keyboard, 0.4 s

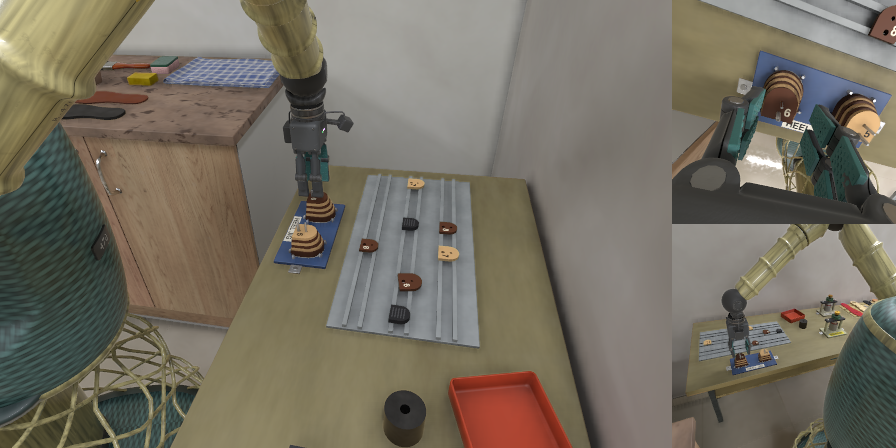R -66 498 798, 1 100 0, -19 0 -98, 51. Base. Camera 591, -2 61 79, 100 4 0

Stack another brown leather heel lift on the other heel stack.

> d45 r5 s61 q3
